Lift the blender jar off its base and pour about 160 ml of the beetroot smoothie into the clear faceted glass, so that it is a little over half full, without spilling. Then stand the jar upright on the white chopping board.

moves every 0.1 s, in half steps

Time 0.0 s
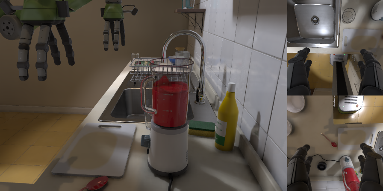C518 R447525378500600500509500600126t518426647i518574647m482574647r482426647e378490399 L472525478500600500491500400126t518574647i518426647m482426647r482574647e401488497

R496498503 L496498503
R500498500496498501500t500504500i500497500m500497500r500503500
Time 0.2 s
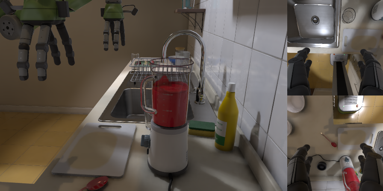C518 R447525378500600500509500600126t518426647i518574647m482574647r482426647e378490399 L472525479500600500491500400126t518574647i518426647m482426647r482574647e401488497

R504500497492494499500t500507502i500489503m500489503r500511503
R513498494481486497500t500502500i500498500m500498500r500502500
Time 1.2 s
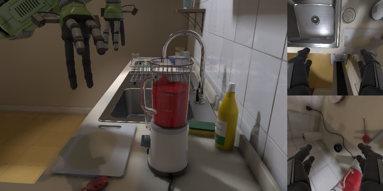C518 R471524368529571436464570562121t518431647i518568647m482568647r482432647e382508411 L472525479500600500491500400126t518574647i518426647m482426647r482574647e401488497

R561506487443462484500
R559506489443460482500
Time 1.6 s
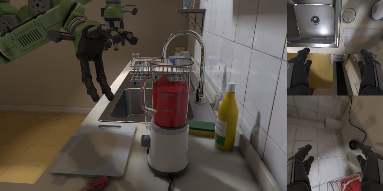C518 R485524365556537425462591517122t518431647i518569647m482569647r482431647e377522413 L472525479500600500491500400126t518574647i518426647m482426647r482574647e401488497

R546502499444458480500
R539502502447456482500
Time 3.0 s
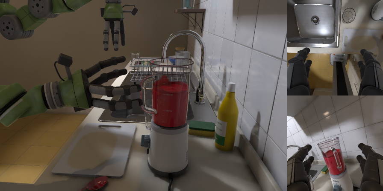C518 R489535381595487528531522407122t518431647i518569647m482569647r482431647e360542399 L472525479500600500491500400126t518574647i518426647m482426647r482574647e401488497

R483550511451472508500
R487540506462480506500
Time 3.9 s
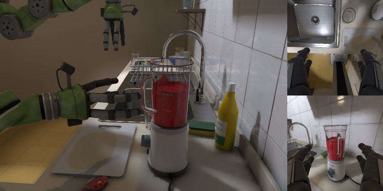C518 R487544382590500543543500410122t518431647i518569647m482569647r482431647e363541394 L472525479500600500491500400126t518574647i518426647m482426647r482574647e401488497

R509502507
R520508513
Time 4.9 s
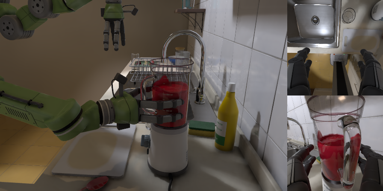C518 R514552396590500544544500410110t518437647i518563647m482563647r482437647e386532393 L472525479500600500491500400126t518574647i518426647m482426647r482574647e401488497

R527502516t500502500
R516502512i500501500m500501500r500499500
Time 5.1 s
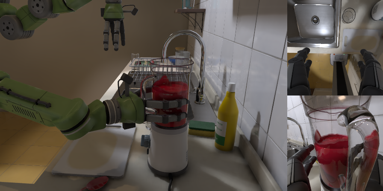C518 R517553397590500544544500410107t518438647i518561647m482561647r482439647e390529393 L472525479500600500491500400126t518574647i518426647m482426647r482574647e401488497

Rt500505501i500491501m500491501r500509501
Rt500505501i500489501m500489501r500511501
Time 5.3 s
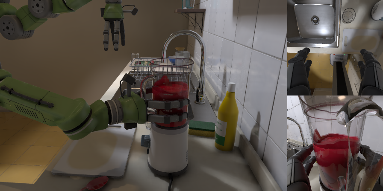C518 R517553397590500544544500410101t518441647i518558648m482558648r482442648e391528393 L472525478500600500491500400126t518574647i518426647m482426647r482574647e401488497

R496496503t500507501i500487501m500487501r500513501
Rt500508500i500487500m500488500r500511500
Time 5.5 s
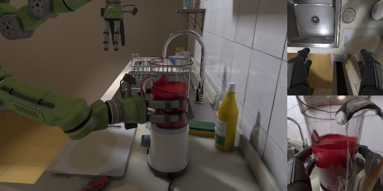C518 R518553397590500544544500410093t518445648i518555648m482554648r482448648e391528393 L472525478500600500491500400126t518574647i518426647m482426647r482574647e401488497

Rt500508500i500486500m500487500r500511500
Rt500507500i500485500m500486500r500512500
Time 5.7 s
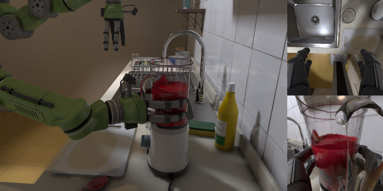C518 R518553397590500544544500410091t518447648i518554648m482553648r482449648e391528393 L472525478500600500491500400126t518574647i518426647m482426647r482574647e401488497

Rt500507500i500484500m500485500r500514500
Rt500508500i500482500m500483500r500515500
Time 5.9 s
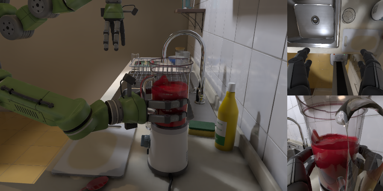C518 R518553397590500544544501410091t518447647i518554648m482553648r482449648e391528393 L472525478500600500491500400126t518574647i518426647m482426647r482574647e401488497

Rt500509500i500480500m500481500r500516500
Rt500510501i500479500m500480500r500518500
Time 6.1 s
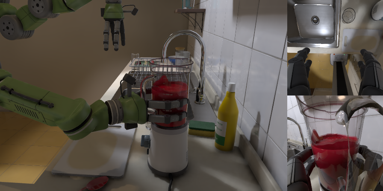C518 R518553397590500544544501410091t518447647i518554648m482553648r482449648e391528393 L472525478500600500491500400126t518574647i518426647m482426647r482574647e401488497

Rt500511500i500477499m500478499r500519499
Rt500512500i500475499m500476499r500521499
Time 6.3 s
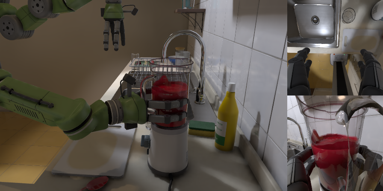C518 R518553397590500544544501410090t518447647i518554647m482553648r482450648e391528393 L472525478500600500491500400126t518574647i518426647m482426647r482574647e401488497

R495494505t500513500i500474499m500475499r500522499
R495486505t500514500i500472498m500473498r500523498
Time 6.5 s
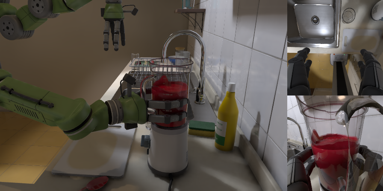C518 R518553397590500544544501410090t518448647i518554647m482553648r482450648e391528393 L472525478500600500491500400126t518574647i518426647m482426647r482574647e401488497

R493472507t500515500i500471498m500472498r500525498
R488448512t500516500i500469498m500470498r500526498
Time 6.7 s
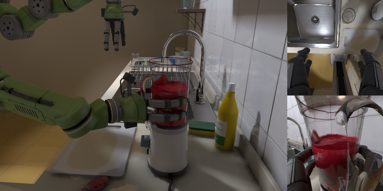C518 R517552397590501544544501410090t518448647i518554647m482553648r482450648e390529394 L473525478500600501491500400126t518574647i518426647m482426647r482574647e401488497

R475428520498500500500t500518500i500468498m500468498r500528498
R447438540497500505500i500466497m500467497r500529497
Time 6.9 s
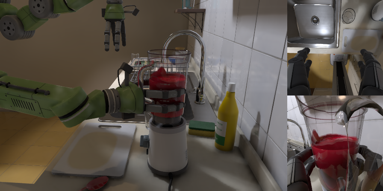C518 R515546399590502544544500410090t518448647i518553647m482552648r482450648e386530395 L473525478500600501491501400126t518574647i518426647m482426647r482574647e401488497

R422458560495500507500t501520500i500465497m500466497r500531497
R412478570493500507500t501521499i500464496m500465496r500532496
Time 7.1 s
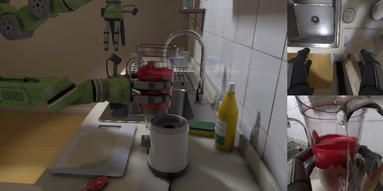C518 R506544406590506544544499410090t518448647i518553647m482552648r482450648e377535400 L472525479500600500491500400126t518574647i518426647m482426647r482574647e401488497

R415486568493500509500t500522499i500463496m500464496r500533496
R421508567492500513500
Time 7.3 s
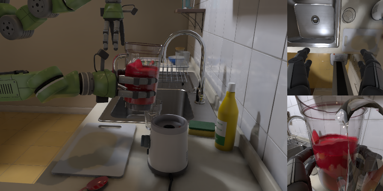C518 R496544413590512543543499410089t518448647i518553647m482552648r482450648e367537404 L472524479500600500491500400126t518574647i518426647m482426647r482574647e401488497

R429524565488500516500
R437542564487498518500
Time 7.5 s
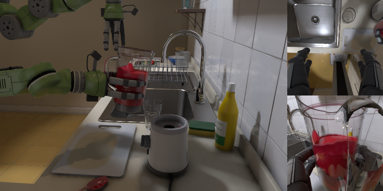C518 R489549420589520542543498410089t518448647i518553647m482552648r482450648e359539408 L472525478500600500491500400126t518574647i518426647m482426647r482574647e401488497

R443550561485498521500
R450562558483500523500
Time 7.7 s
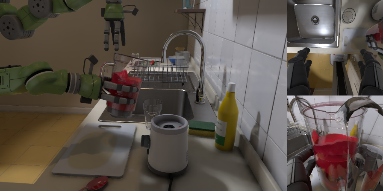C518 R484557427586530541544496410089t518448647i518553647m482552648r482450648e353539411 L472525478500600500491500400126t518574647i518426647m482426647r482574647e401488497

R457566553482500525500
R464562544483498523500
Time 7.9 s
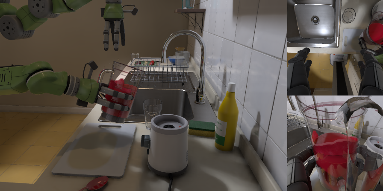C518 R479565432583540538544494410089t518448647i518553648m482552648r482450648e350538413 L472525479500600500491500400126t518574647i518426647m482426647r482574647e401488497

R471550535487498518500
R481534523492500513500
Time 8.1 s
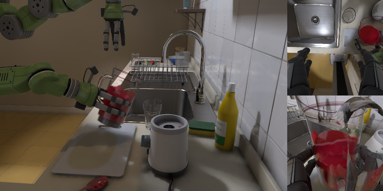C518 R477571435580547537545493411089t518448647i518553648m482552648r482450648e349538414 L472525479500600500491500400126t518574647i518426647m482426647r482574647e401488497

R486518514495500509500
hold
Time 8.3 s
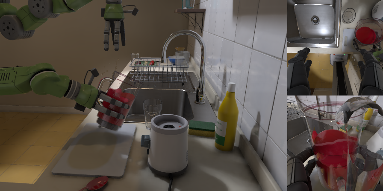C518 R476573436579550536545493411089t518448647i518553648m482552648r482450648e349538414 L472525479500600500491500400126t518574647i518426647m482426647r482574647e401488497

R494496503
L494498501
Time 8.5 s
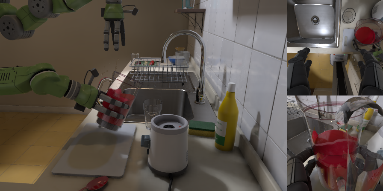C518 R476573436579550536545493411089t518448647i518553648m482552648r482450648e349538414 L472525479500600500491500400126t518574647i518426647m482426647r482574647e401488497

hold
hold
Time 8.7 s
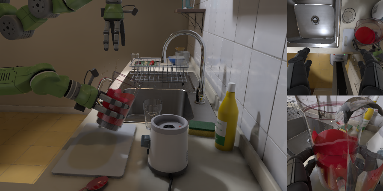C518 R476573436579550536545493411089t518448647i518553648m482552648r482450648e349538414 L472525479500600500491500400126t518574647i518426647m482426647r482574647e401488497

hold
R494492501
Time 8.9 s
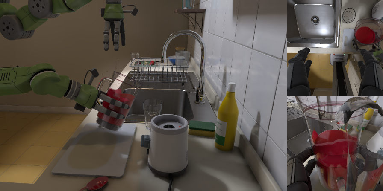C518 R476573436579550536545493411089t518448647i518553648m482552648r482450648e349538414 L472525479500600500491500400126t518574647i518426647m482426647r482574647e401488497

R494490501
hold
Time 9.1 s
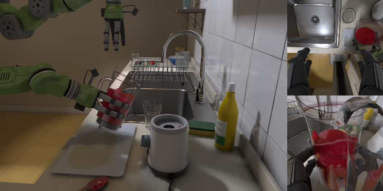C518 R476572436579550536545493411089t518448647i518553648m482552648r482450648e348538414 L472525479500600500491500400126t518574647i518426647m482426647r482574647e401488497

hold
R496494501498500500500
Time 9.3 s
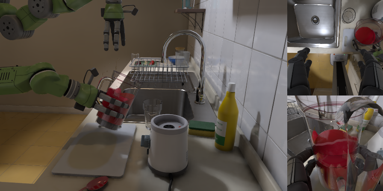C518 R476572436579550536545493411089t518448647i518553648m482552648r482450648e349538414 L472525479500600500491500400126t518574647i518426647m482426647r482574647e401488497

R496494501498500502500
R498494502497500505500
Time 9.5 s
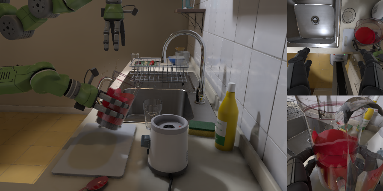C518 R476573437578551536545493411089t518448647i518553648m482552648r482450648e349537414 L472525479500600500491500400126t518574647i518426647m482426647r482574647e401488497

R503494506495500507500
R507492507492500511500
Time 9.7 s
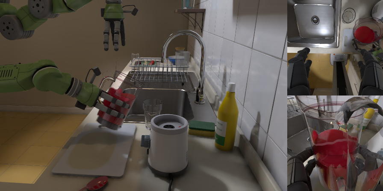C518 R477573437577554535545492411089t518448647i518553648m482552648r482450648e350536415 L472525479500600500491500400126t518574647i518426647m482426647r482574647e401488497

R509492507488500516500
R513492508487500518500
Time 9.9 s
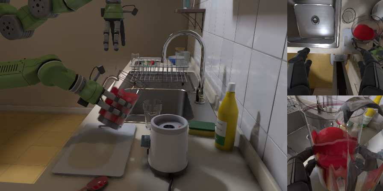C518 R478573438573560532546491412089t518448647i518553648m482552648r482450648e354534415 L472525479500600500491500400126t518574647i518426647m482426647r482574647e401488497

R516494512485500521500
R516490512485500521500
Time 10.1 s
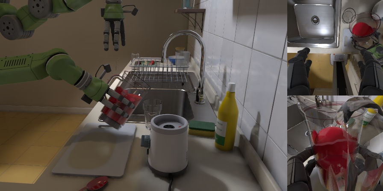C518 R481573439568567528547490412089t518448647i518553648m482552648r482450648e359532416 L472525479500600500491500400126t518574647i518426647m482426647r482574647e401488497

R512490510487500518500
R507490507488500516500
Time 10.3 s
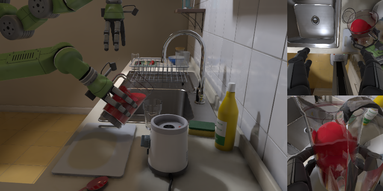C518 R482573440564573525547489413089t518448647i518553648m482552648r482450648e363528417 L472525479500600500491500400126t518574647i518426647m482426647r482574647e401488497

R501490504492500511500
R496490501493500509500
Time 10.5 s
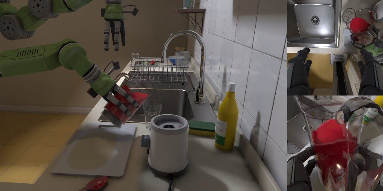C518 R483573440561576523548488413089t518448647i518553648m482552648r482450648e366526418 L472525479500600500491500400126t518574647i518426647m482426647r482574647e401488497

R494490499495500507500t501522499i499463496m499464496r499533496
R496484501497500505500i499463496m499464496r499533496
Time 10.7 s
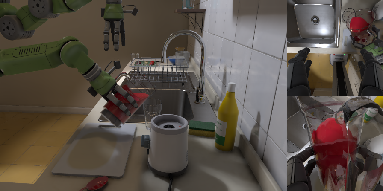C518 R482572440559578522548488413089t518448647i518553648m482552648r482450648e368525418 L472525479500600500491500400126t518574647i518426647m482426647r482574647e401488497

R496486501497500505500i499463496m499464496r499533496
R496486501497500505500i499463496m499464496r499533496
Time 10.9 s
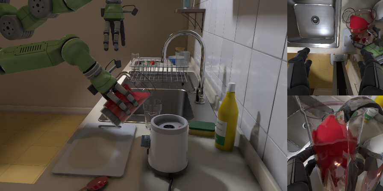C518 R482572440557579521548488413089t518448647i518553648m482552648r482450648e369524419 L472525479500600500491500400126t518574647i518426647m482426647r482574647e401488497

R496488501497500505500i499463496m499464496r499533496
R494488501497500505500i499463496m499464496r499533496
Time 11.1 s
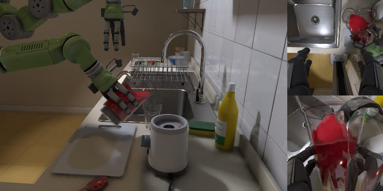C518 R482571440556581520548488413089t518448647i518553648m482552648r482450648e370523419 L472525479500600500491500400126t518574647i518426647m482426647r482574647e401488497

R494486501497500505500i499463496m499464496r499533496
R496486499497500505500i499463496m499464496r499533496
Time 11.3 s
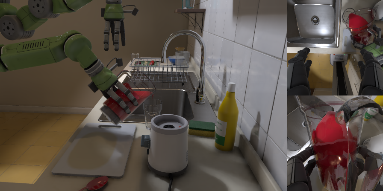C518 R482571440554582519549488414089t518448647i518553648m482552648r482450648e370523419 L472525479500600500491500400126t518574647i518426647m482426647r482574647e401488497

R496488501i499463496m499464496r499533496
R496488501496500503500i499463496m499464496r499533496
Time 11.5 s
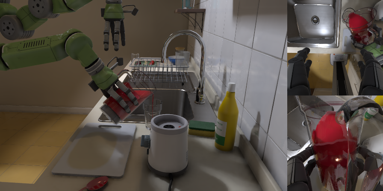C518 R482570440554582518549487414089t518448647i518553648m482552648r482450648e371522419 L472525479500600500491500400126t518574647i518426647m482426647r482574647e401488497

R496488501497500505500i499463496m499464496r499533496
R496486501i499463496m499464496r499533496
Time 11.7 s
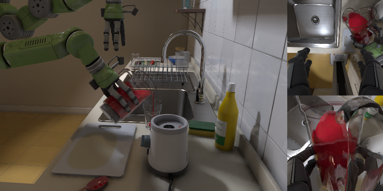C518 R482570440552584517549487414089t519448647i518553648m482552648r482450648e372521420 L472525479500600500491500400126t518574647i518426647m482426647r482574647e401488497

R494488501498500502500i499463496m499464496r499533496
R496486501496500503500i499463496m499464496r499533496
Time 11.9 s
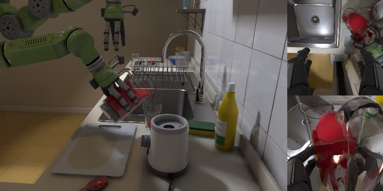C518 R482569440551584517549487414089t519448647i518553648m482552648r482450648e372520420 L472525479500600500491500400126t518574647i518426647m482426647r482574647e401488497

R496488501497500505500i499463496m499464496r499533496
R494488499497500505500i499463496m499464496r499533496
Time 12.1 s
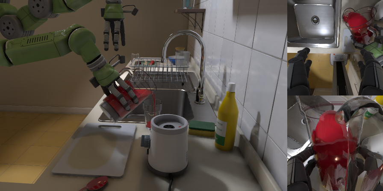C518 R482569440550585516549487414089t519448647i518553648m482552648r482450648e374519420 L472525479500600500491500400126t518574647i518426647m482426647r482574647e401488497

R496488501i499463496m499464496r499533496
R496486501498500502500i499463496m499464496r499533496
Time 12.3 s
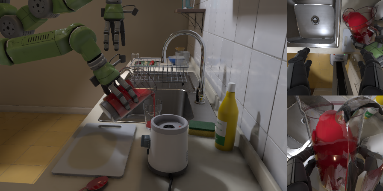C518 R482568440549586515549487414089t519448647i518553648m482552648r482450648e374519420 L472525479500600500491500400126t518574647i518426647m482426647r482574647e401488497

R496488499499500504500t500527497i500458493m500459493r500539493
R496488501498500502500
